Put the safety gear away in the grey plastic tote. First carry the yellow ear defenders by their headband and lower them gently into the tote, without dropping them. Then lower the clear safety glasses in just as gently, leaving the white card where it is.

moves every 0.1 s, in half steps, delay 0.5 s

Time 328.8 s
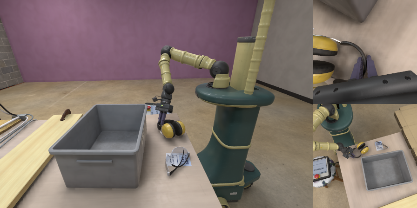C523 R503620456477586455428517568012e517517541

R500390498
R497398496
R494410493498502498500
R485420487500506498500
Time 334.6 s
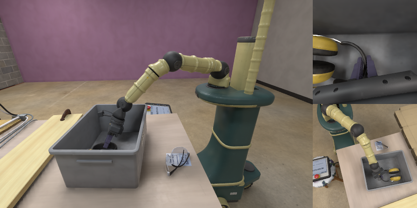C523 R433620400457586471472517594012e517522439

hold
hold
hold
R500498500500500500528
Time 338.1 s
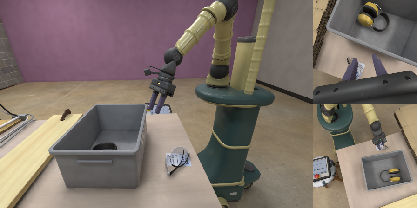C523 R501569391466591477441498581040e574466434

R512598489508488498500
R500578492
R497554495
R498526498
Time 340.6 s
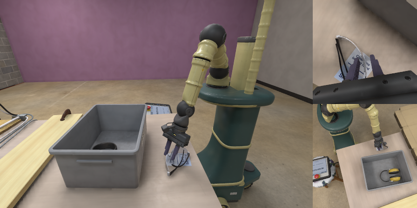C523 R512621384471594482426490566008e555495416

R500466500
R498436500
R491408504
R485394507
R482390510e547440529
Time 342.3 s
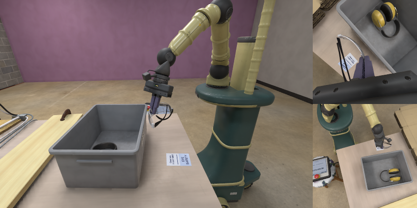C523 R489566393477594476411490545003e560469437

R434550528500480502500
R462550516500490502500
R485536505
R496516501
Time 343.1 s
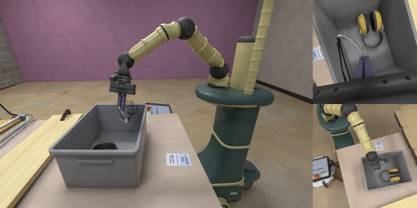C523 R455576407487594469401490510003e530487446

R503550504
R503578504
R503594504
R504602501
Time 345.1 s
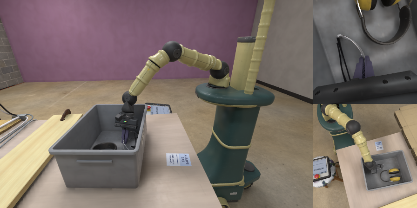C523 R456620407487594468401490511003e517510445

hold
R500486500
R502462500
R502434500e516454509
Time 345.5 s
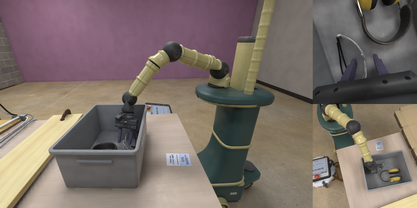C523 R456620408487594469401490511055e517510444

R500408500
R503394504
R507388503
R511390506
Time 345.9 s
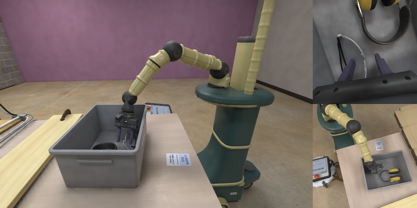C523 R456617408487594469401490511055e518508444

R514390507
R519392510
R521398512
R521414512
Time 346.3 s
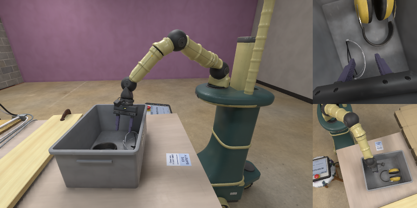C523 R457596408487594469401489511055e525494446

R516436509
R509464506
R504486501
hold
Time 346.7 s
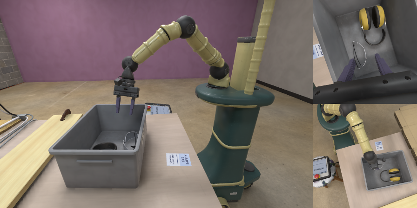C523 R460573410487594469401489511055e534480449

hold
hold
hold
hold
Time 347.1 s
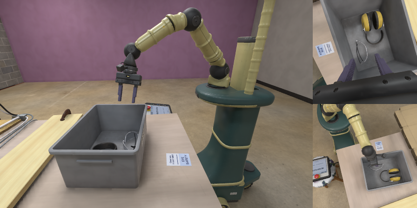C523 R463564411487594469401490511055e539475450

hold
R500500502
hold
hold
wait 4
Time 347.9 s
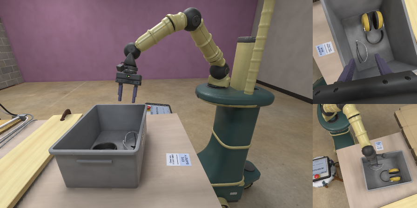C523 R463564411487594469401490511055e539475450

hold
hold
hold
hold
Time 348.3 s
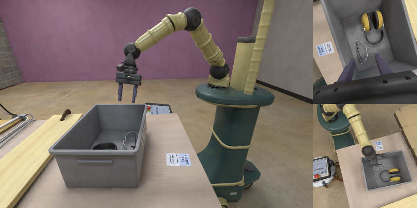C523 R463564411487594469401490511055e539475450

hold
hold
hold
hold
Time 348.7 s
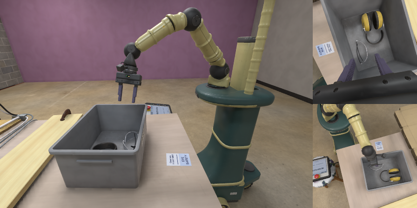C523 R463564411487594469401490511055e539475450

done
